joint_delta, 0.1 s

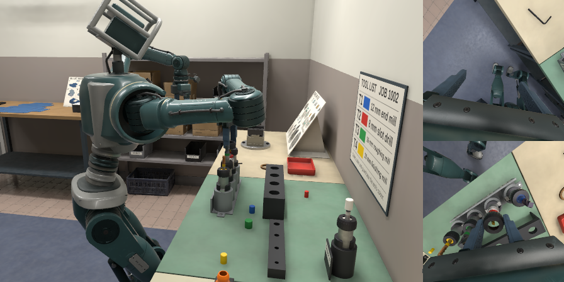R joints 100 50 -88 123 -79 95 -51, 365 -174 180, 0 0 -100, 83 56 0, 40. L joints -27 127 41 126 122 -78 54, 341 239 231, 0 0 -100, 0 -100 0, 110. Torso joints 396. Base. Camera -183 -1179 512, 41 87 -27, 90 -43 0

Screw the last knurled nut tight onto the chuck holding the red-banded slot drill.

R481503490507476485502490 B500500500
